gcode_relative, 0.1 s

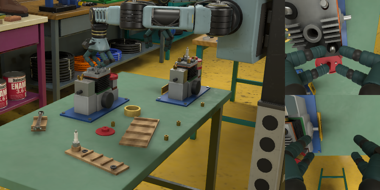R 491 -126 208, 0 -1 -100, 100 7 0, 75, tips 19 -45 131, 19 46 131, -19 46 131, -19 -45 131. L 589 184 150, 0 0 -100, 100 -9 0, 18, tips 19 17 109, 19 -17 109, -19 -13 109, -19 13 109. Base. Camera -489 1617 648, 49 -81 -32, -85 -53 3

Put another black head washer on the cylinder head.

T1 G91 G1 X0.0 Y0.0 Z0.0 A0.0 B0.0 C0.0 S74.2
T2 G91 G1 X0.0 Y0.0 Z0.0 A0.0 B0.0 C0.0 S19.7
